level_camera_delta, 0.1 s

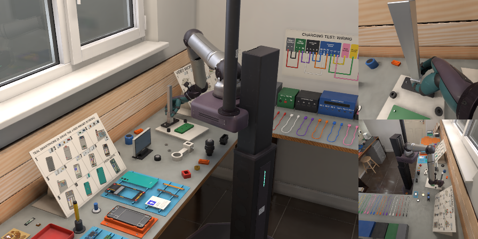R -62 972 2198, -40 77 -51, -79 0 62, 18, tips 15 28 124, 23 61 125, 6 61 125, -10 42 56, -22 42 51. Base. Camera 1053, 0 42 91, 100 1 0

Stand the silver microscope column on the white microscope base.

R500504501500500500486t504526491i498486495m500488495r500500500l501499501 B500500500
